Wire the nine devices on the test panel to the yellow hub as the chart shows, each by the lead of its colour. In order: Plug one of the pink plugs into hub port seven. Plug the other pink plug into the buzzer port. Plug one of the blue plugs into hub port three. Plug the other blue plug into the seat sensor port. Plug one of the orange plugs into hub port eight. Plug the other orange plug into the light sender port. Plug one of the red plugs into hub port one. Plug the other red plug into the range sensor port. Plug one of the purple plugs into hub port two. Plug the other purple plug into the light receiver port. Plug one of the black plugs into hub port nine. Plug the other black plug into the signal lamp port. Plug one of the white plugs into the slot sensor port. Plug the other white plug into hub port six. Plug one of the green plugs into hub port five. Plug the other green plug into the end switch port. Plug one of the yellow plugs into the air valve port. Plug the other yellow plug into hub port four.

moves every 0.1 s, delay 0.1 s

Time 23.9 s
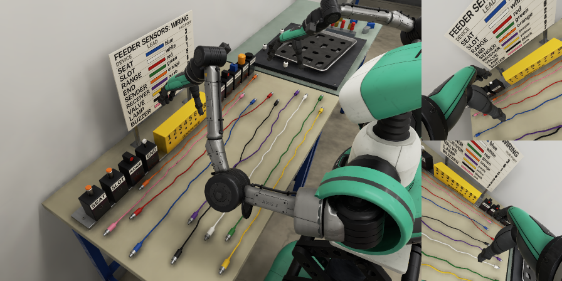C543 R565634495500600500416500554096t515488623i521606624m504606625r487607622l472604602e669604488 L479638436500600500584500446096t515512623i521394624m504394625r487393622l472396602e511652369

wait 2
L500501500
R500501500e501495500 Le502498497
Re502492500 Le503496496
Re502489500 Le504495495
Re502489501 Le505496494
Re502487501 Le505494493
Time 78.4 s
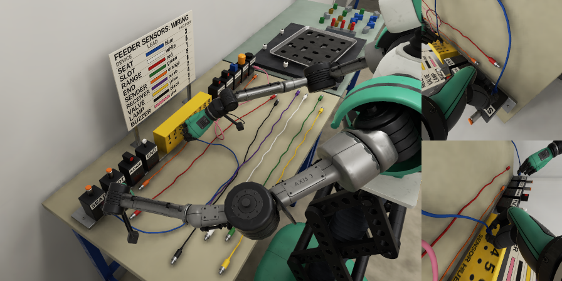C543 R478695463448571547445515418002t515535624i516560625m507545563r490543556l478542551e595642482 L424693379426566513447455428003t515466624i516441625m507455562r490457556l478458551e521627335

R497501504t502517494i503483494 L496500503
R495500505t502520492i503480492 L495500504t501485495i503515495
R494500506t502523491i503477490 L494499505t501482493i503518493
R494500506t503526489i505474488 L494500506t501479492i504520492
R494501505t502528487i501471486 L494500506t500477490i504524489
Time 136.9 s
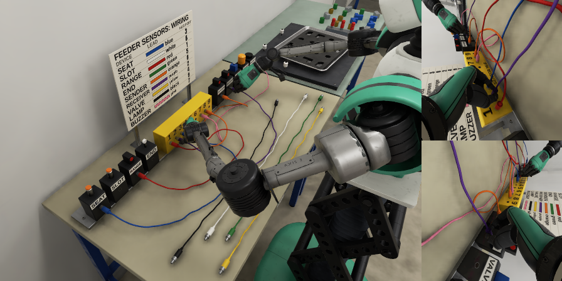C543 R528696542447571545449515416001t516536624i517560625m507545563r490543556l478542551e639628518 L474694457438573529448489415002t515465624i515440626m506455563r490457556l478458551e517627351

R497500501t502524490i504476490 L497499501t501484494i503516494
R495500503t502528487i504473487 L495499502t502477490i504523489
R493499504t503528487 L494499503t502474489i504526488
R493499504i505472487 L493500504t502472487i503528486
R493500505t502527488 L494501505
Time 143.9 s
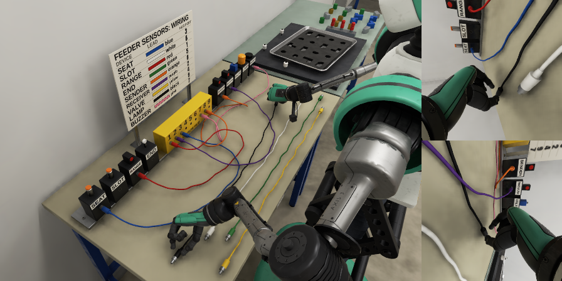C543 R573704531521570568404500529007t515531623i516563625m506544574r490540566l478539560e665640507 L477702355462571440585500447009t515470624i515436625m507457574r490460566l478461559e539618305

R500508501 L500509500r500500501
R500506500 L500506500
R500505500 L501504500
L500502500t500500501
Ri500501500 L500502500t500498500i500502499m500500499
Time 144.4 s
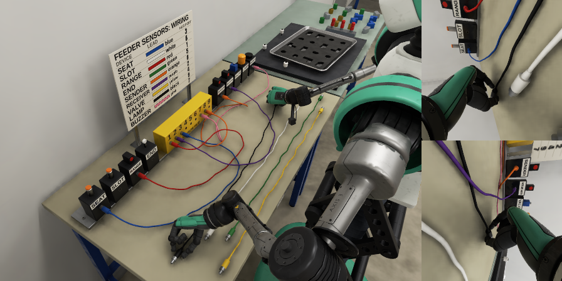C543 R573707531521570568404500530010t514529624i515564625m506543574r490540566l478539560e664641506 L477706355462570440585501447010t515471624i515435625m506457575r490460566l479461559e539621306

Ri500501500 Lt501494499i501507499m500500497r500500497l500500498
Rt501502500i500497500 Lt501491498i501509498
Rt501504500i501496500 Lt502487496i502513496m500500497r500500497l500500497
Ri501495500 Lt502486496i502515495m500500497r500500497
R501501500t501504500i501494500 L501500500m500500497r500500497l501499498
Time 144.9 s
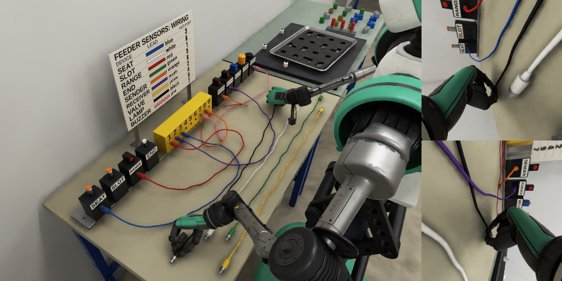C543 R573707531521570568404500529007t514531624i515563626m506543574r490540566l478539560e664641506 L477706355462570440585501447002t515465623i516440624m506456571r490460563l479460557e539621306

R501499499t501504501i501494500 L501497500m500500497r500500497l501499498
R501494500t500503500i501492499 L500493500t502486496i503515495m500500497r500500497l500499498
R501489500i501495498 L500488500t501491497i501509497m500500497l500500498
R501484500t501509497i501491497m500500498r500500498l501500498 L500483500t501496499i501504499m500500497r500499497l500500498
R500481500m500500497r500500497 L500481500m500500497l500499498
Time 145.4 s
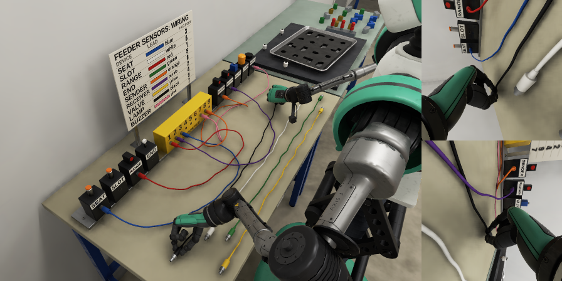C543 R573705530521570568404500529004t515532625i516558626m506543574r490540566l478539560e665640507 L477703355462571440585500447002t515466623i516441624m506456566r491460559l479460553e539619305

R500482500m500500497r500500497l501500497 L499483499
R500487500m500500497r500500497e501492506 L500487500t500494499i500506499m500499498r499499499l500499499
R500493500m500500497r500500497l501500497 L500493500
Rm500500497r500500497
Lt500492498i501508498r500498499
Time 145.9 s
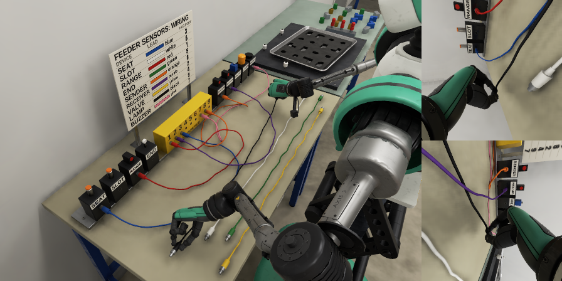C543 R573698530521570568404500529003t515534624i516559626m506544569r490540561l479539555e666637509 L477696355462571440585500447003t515466624i516440625m506455563r490458556l478458551e539614304

Rm500500497r500501497l500500498
hold
hold
R499499501499498500500m500500497r499501498l500501499 L500499506499503500500
R498499503499496500500 L499498513499507500500
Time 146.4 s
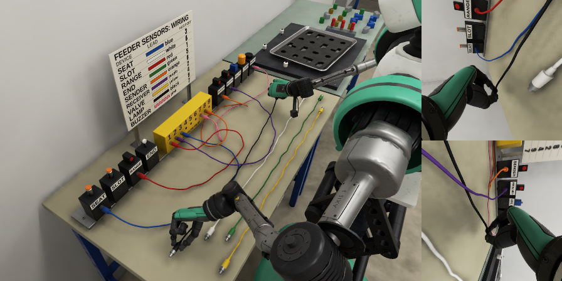C543 R573698530521570568404500529003t515534624i516559626m506544566r490541558l479539553e666637509 L477696355462570440585500447003t515466624i516440625m506455563r490457556l478458551e539614304

R497498506499494500500 L499497524498512499500
R495497508498492499500m500501499r500501499l500501499 L499496532497516499500
R493496509498489499500 L499495538497518500500
R492495510498488499500 L500495540497519500500t501492498i502509497
R493496510497487499500t501509497i502490497r500501499 L501495543498519499500t501490497i502511496
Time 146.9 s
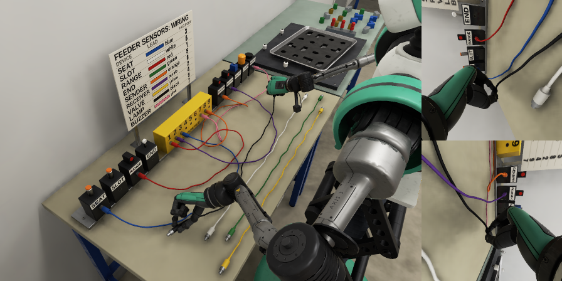C543 R570697534512572568401502515003t515534624i516559626m507545563r490542556l478541551e667632512 L476694370449568448569496427003t515466624i516440625m506455563r490457556l478458551e538618306

R493495511496487499500 L502495545498519499500t501488496i502513495
R493495512496488499500 L504494548497519499500t502485495i502514495
R492495512496488499500t501511496i501489496 L506494550497519499500t502484494i502515494e492516517
R492495513497487498500t501513496i501487496m500500499 L508495552498517500500t503482494i503517494e491517520
R493495514497487498500t501515495i502485494 L510495553498516500500t502482494
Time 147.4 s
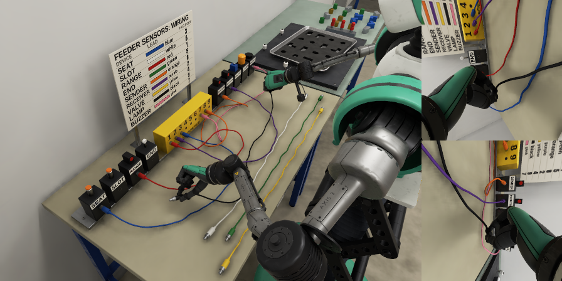C543 R565695540498576565400505492003t515534624i516558626m507545563r490543556l478541551e669625515 L477692396435567464540491409002t515465624i516441625m506455563r490457556l478458551e535626312

R493494514497487498500t502516495i503484494 L513495553498515499500
R493494514498488498500t502518494i503482493 L514494552498515499500t502483494
R494494515499488499500 L515495552498514499500
R495495515499487499500 L516495552499514499500
R495494515500487499500 L518495551499513500500
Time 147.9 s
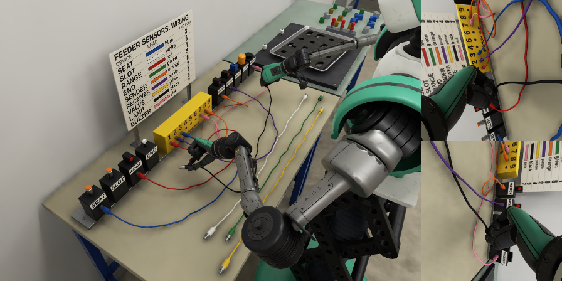C543 R561692547487578561405508469002t515534624i516558626m507545562r490543556l478541551e667619518 L484689424428566480515486402001t514464624i516441625m506455563r490457556l478458551e531636327

R495494515501487499500t502516494i503484494 L519495551499513500500
R497494514501487499500t502518493i503483493 L519495551498513499500e492508537
R498494514502487499500t502516494i503484494 L520495550498512499500e493505538
R498495514502487500500t501514496i502486495l500501499 L521495550499512500500e495505538
R499495514503487500500t501508498i502491497 L522496549499512500500t504483494i502518493
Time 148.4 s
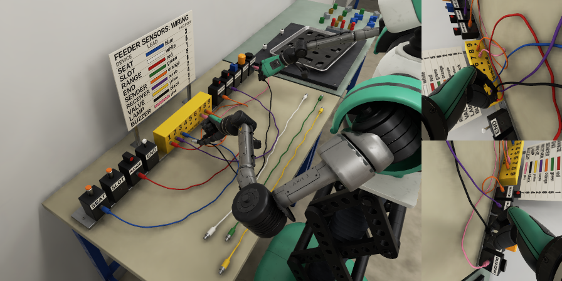C543 R558689555474577559415511448002t515534624i516558626m507545562r490543556l478541551e665615520 L493687451426567494493483402001t514464624i516441625m506455563r490457556l478458551e527642346

R499495514503487500500t501507498i501492498 L522496549499511499500
R500494514503487501500t501508498 L523495549499511499500
R500495514503487501500 L524496549499511499500
R500495514503487501500 L524496549498511500500
R498495514503487501500e490506501 L524495549498511500500
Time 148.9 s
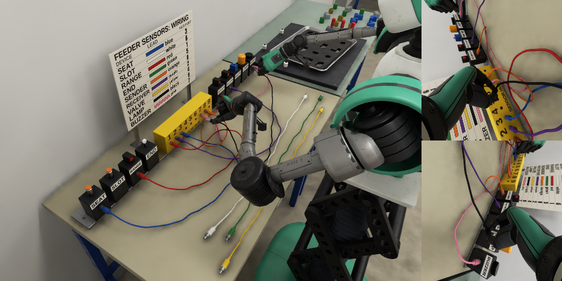C543 R558687563460573555429513431003t515534624i516559626m507545562r490543555l478542550e663616520 L505686478426567507473480406001t514464624i516441625m506455563r490457556l478458551e527643367

R496496514503487501500e487507501 L522496548499511499500
R492497514502488501500e481510501 L514498543499513499500
R490500511502489501500 L504499537498515499500
R491500508502492501500 L495500524498513499500
R493500505501496500500 L491501511499509499500
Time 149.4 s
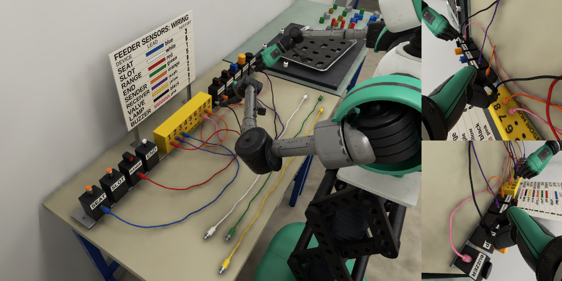C543 R554686569448570548445515418003t515534624i516559626m507545562r490543555l478542550e655621520 L512685501430568520452477415001t515464624i516441625m506455563r490457556l478458551e530638388

L493500503
L497499500501502500500t503486495i502515494
Lt503492498i502509497l500500499
Lt502493498i501507498
R500500500500499500500
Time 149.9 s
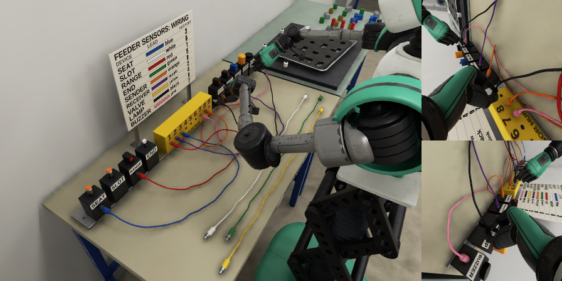C543 R553686570447570547446515417003t515534624i516559626m507545562r490543555l478542550e652622520 L510685503432569525447477418002t516465624i516441625m506455563r490457556l478458551e530636390

hold
R499503501499499499500 L499502500499499499500
R498509503497497495500 L497507501498498497500
R496514504497497495500 L496512502
R495517504498498497500t501509497i502490496 L495517502
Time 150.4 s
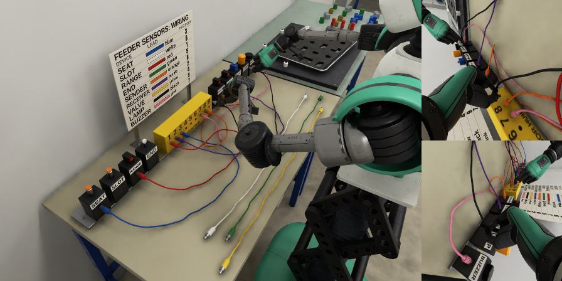C543 R552688571448574543450515415003t515534624i516559626m507545562r490543555l478542550e649623520 L509687503433571522448477418003t516465624i516440625m506455563r490457556l478458550e530636391

R496517503t500508498i501491497 L495517501
R496513502 L496513501
R496508502 L498508502
R497504502 L497505502
R497501502 L497502502
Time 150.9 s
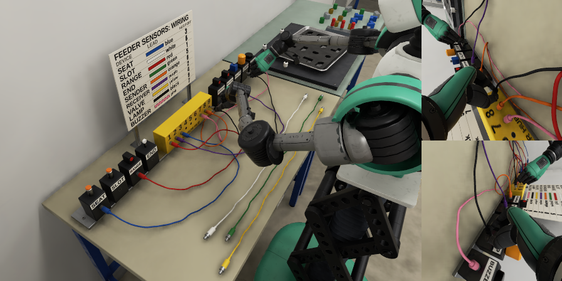C543 R550696572449575542451515414003t515534624i516559626m507545562r490543555l478542550e640627519 L507694504433571522448477418003t516465624i516440625m506455563r490457556l478458550e533637394

R496500502 L496500502
R496500503 L496499503t499493498l500500501
R496500503 L496499503
R496499502 L497499502
Rt501509497
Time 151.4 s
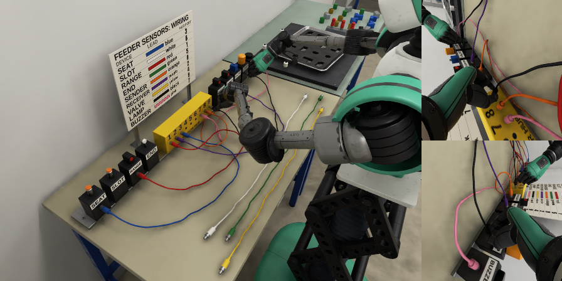C543 R548696573449575542451515414003t515534624i516559626m507545562r490543555l478542550e636627518 L505694506433571522448477418002t515465624i516440625m506455563r490457556l478458551e534636396

Rt501510496i502489496 Lt500492497i501509497
Rt501512496i502487495 Lt501490497i502511496
Rt501514495i503485494 Lt500492497i501509497l501500500
R498500501t502522491i504478490m500500501r500500501l501499501 L497501501t501486495i502514495r500501501
R496500502t503529487i506472486 L495501501t502478491i504521491
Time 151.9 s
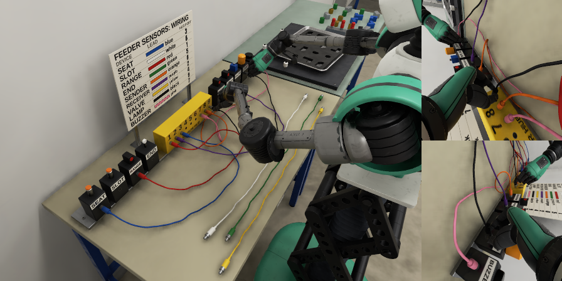C543 R548696573449575542451515414002t516534624i516558625m507545562r490543555l478542550e635627518 L505694506433571522448477418002t515465624i516441625m506455563r490457556l478458551e534636396

R494501502i504471486 L494500502t502475490i504524489
R493500503 L493500502t502473488i504527487r500500499
R493500504r500501499 L493501503t503472488i503528486
R492500504m500500499 L493501503i502528486
R492501504 L492501504
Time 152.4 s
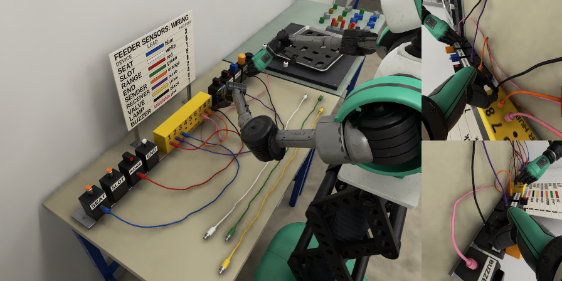C543 R546696574449575542451515414001t517536623i516558626m507545563r490543556l478541551e632627518 L504694506433571523448477418000t515464623i517442625m506455563r490457556l478458551e534635397

R492500505 L491502504t503472487
R491501505 L490502504
R491501504 L490502503
R492500504 L491501503
hold
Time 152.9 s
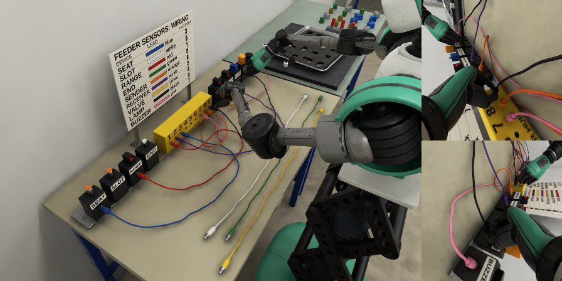C543 R545696575449575542451515414001t518536623i517558626m507545562r490543556l478541551e628627517 L502694507433571523448477418000t516464623i516442625m506455563r490457556l478458551e535635399

R494501503 L494502502
R498501500t500527488i505470485l500501499 L498502499
R500501499 L500502498
hold
hold
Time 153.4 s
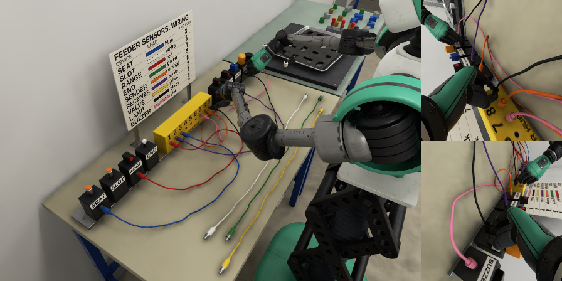C543 R546696574449575542451515414001t517536623i516558626m507545562r490543556l478542551e631627518 L503694507433571523448477418000t516463623i516442625m506455563r490457556l478458551e534635398

hold
R498500500t500514495i503484494 Lt501486495i502515494
Rt501500500i500499500 Lt501500500i500501500
Rt500499500i499501500 Lt500501500i500499500
Rt500499500i499502500 Lt500501500i500499500
Rt500499500 Lt500502500i500499500
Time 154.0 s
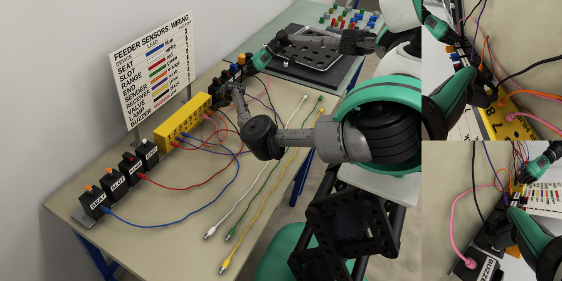C543 R546696574449575542451515414004t517533624i516560626m507545562r490543555l478542551e631627518 L503694507433571523448477418003t516465624i516439625m506455563r490457556l478458551e534635397

Rt500498500i500503500 L499501499t500503500i500498500
Rt499494500i500506500m500499504r500498504l500498503
Rt498493500l500499503 Li500499499
Rt498496500i499504499m500499508r500498507l501498506
Rm500500505r500500504l501499503
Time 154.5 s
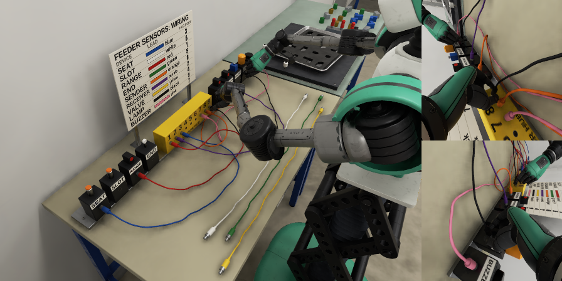C543 R545696574449575542451515414012t516528624i516565626m507544565r490542558l478541553e631627518 L502694506433571522448477418007t515468624i516436625m506455563r490457556l478458551e534635397

R503496498r500500504l500500502 L504496499i500501500
R507490494500500499500m500500502l500500502 L510490497
R515484489499503498500m500500502r500500502e538489508 L515484489500498500500t500501500m500500502r500501502l500501501
R524480483498508497500r500500502 L518479476501494500500t500502500m500500504r500503503l500501503
R528484480496513497500m499500502l500500501 L514483462501489500500t500505500i500497500m500501504r500502506l500501503e486509463
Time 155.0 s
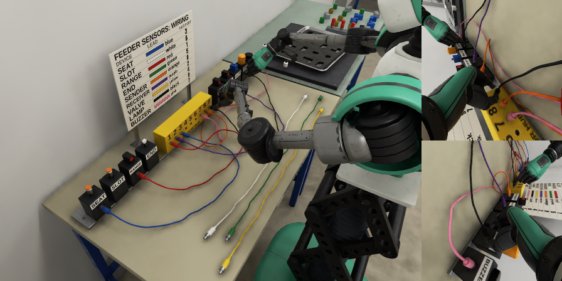C543 R548692572451576543450516415014t515526624i515567625m507543571r490541564l478540558e640625519 L506691505433571522449477417007t515468624i516436625m506455563r490458556l478458551e532636394

R526492481496516497500m499500502r500499501l500500501 L504493452502485501500t500504501m500501507r500501504l501501506e489512458
R521499485495518497500m500500502 L496501447503482501500m500500505r500500503l501501505
R519502488494518496500 L493505445503481501500i499499500m500499504r500500502
R519504490494518497500l501499501 L493505446502482501500m500500502r500500502
R520504491494518497500 L493504446502482501500m500500502r500500502l500500501
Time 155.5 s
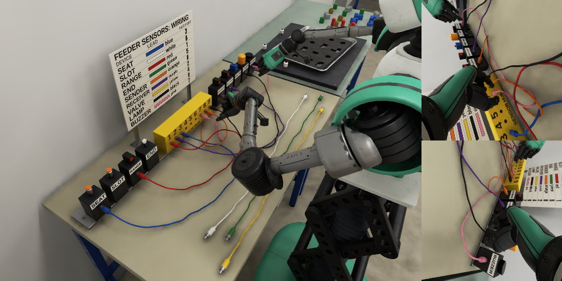C543 R562689564469582549428514432014t515526624i515567625m506543574r490540566l478540559e660616521 L508687480428569507472481406013t515473625i516433625m506456571r490460562l479460558e528643372

R520504490494518498500 L493504445502481501500m500500502r500500502
R520503489495519499500 L493504445502481501500m500500502r500500502l500501501
R522504489496519499500 L493505445502481501500e505502462
R522504490497519500500 L493505445502481501500e505499463
R522504490499520501500 L493505445502481501500
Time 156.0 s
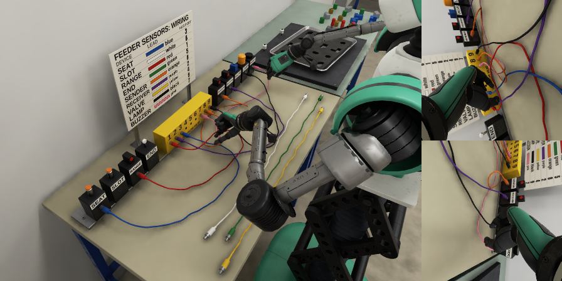C543 R573691559488587548410511458014t515526624i515567625m507543574r490540566l479539560e670609519 L505689451429569487504485401013t515473625i515433625m506457574r490460565l479461560e530646351

R523505489501520502500 L493505445502482501500
R522505489503519503500 L493505445502482502500
R521504489504518503500 L493504446502482502500
R521504489506518503500 L492504447502482501500
R520505490507518503500 L492505446502481501500e505485470
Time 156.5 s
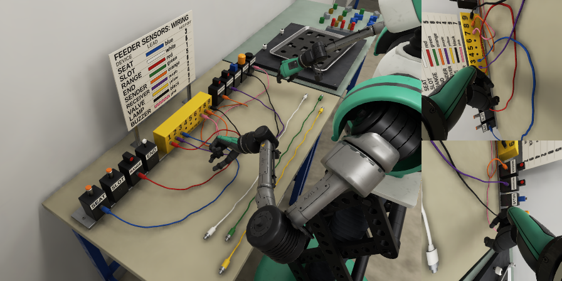C543 R585693553502586552401508490014t515526624i515567625m507543574r490540566l479539560e677602517 L502691422434568468535491407013t515473625i515433625m506457574r490460566l479461560e534644331

R519504490508518502500 L492505445502481501500
R519504490509518501500 L493504445502482501500
R520504489509517501500 L493504445502482501500
R520504489509517501500 L493504445502482501500
R521507489508518500500 L495506449502481501500
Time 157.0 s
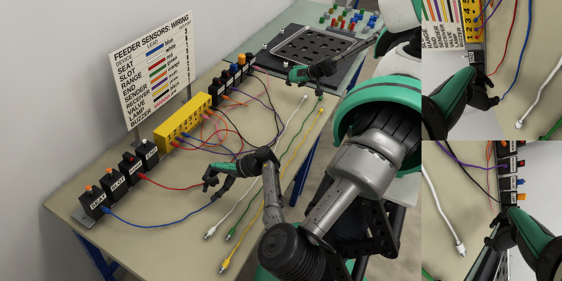C543 R597695548517578560403503523014t515526624i515567625m507543574r490540566l479539560e679602516 L499693393446569452563496423013t515473625i515433625m506457574r490460566l479461560e538634315

R520510489506518499500 L500509458502481501500
R517512490505516499500 L505511470501483501500
R512511492504512499500 L508510483501488501500
R507508495502508499500 L507507493501493500500
R503503498 L504503498500497500500
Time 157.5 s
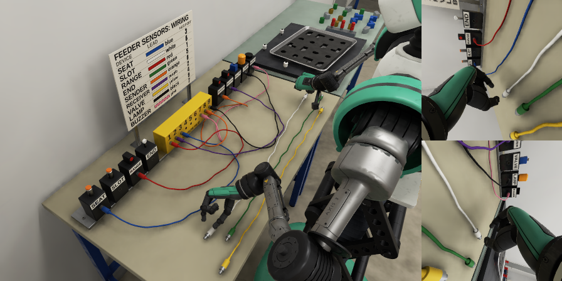C543 R607700543534571561413500549014t515526624i515567625m507543574r490540566l479539560e676609517 L500698373461571441583500444013t515473625i515433625m506457574r490460566l479461560e540629309

hold
hold
R500500500
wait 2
R500501501
hold
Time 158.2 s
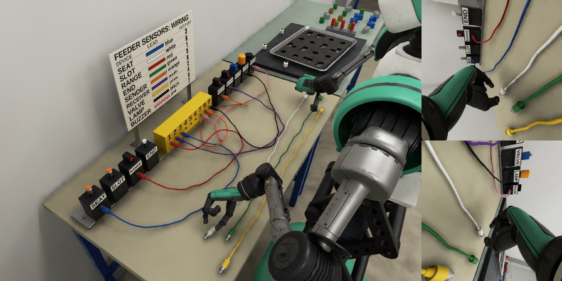C543 R608701542537571560415500552014t515526624i515567625m507543574r490540566l479539560e676610517 L501698372462571440585500447013t515473625i515433625m506457574r490460566l479461560e541630310

hold
hold
L501502499500505500500t500498499
Rt500501501 L502504499500510500500t501494498i501504499m500500499l500500499
R500503498t500501500i500499500 L503506499500510500500t500499500i500501500m500500501l501500500
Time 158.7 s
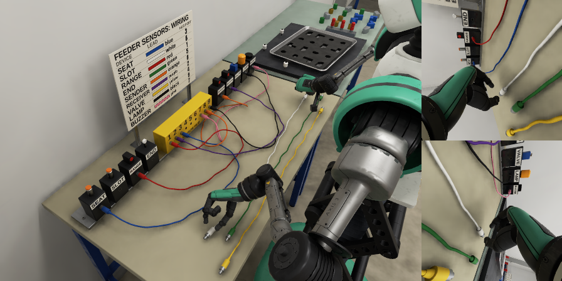C543 R608701543537571560415500552014t515526624i515567625m507543574r490540566l479539560e675611517 L501699372460571442582500443012t515472624i515433625m506457574r490460566l479461560e541630309

R500507497501499499500t501507499i501493499m500500499r500500499l500500499 L502507500500506500500t500499500i500501500m500500501
R500511497t500502500i500498500m500501500r499500500l500501500 L501510500500503500500t500495499i501505499m500500498r500499498l500499499
R500513499500499500500t500506499i500496499l500500499 L500512500t501488497i502512497m500500497r500500497l500500497
R500511500t499498501i499502501r500500501l500500501 L500511500m500500497
R500508500t500502500i500498500r501500500l500499500 L500508500t499507502i498495502m500500502r500500502l500500502
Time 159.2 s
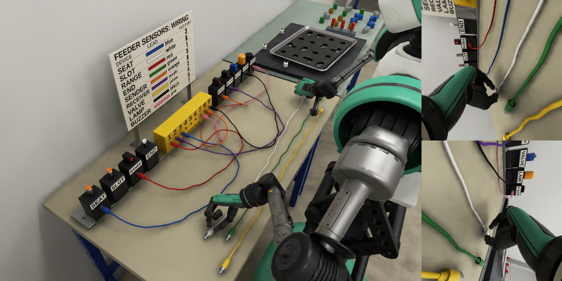C543 R608706542536570561414500551007t515532624i515563624m507544574r490540566l479539559e674614516 L501704372455571445577500436000t516463622i517442623m507457572r490460563l479461557e542628308

R500506500t500497501i500501501 L501507500t500511503i498491503r500500502l500500502
R500504500 L500507499t501512503i498491503
R499502500r499500500 Lt500505501i499497501r500500501l500500501
R500502500t501497500i500502500l500501500 Lt501502500i500499500
Lt501500500
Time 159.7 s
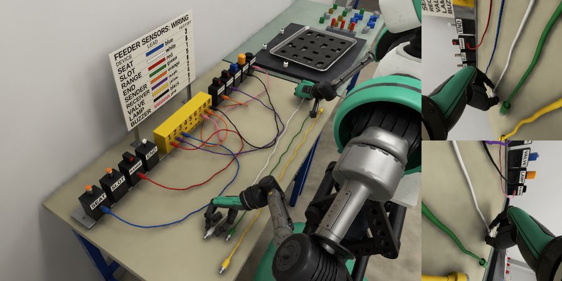C543 R608708542536570561414500551008t514530624i515564625m507544574r490540566l479538559e674615516 L501706372455571445577500436012t514473625i515435626m507457574r491460566l479461559e542630309

R500502500t501502500i500498500 Lt501495500i500505500
Rt501504501i500497501 Lt501494499i501505499
Lt502487497i502512497m500500498r500500498l500500498
Rt501503499i500497499 Lt502482494i503519493m500500497r500500497l501500497
Rt502511497i502488497m500499498r500500498l501500499 Lt502483495i503518494m500500497
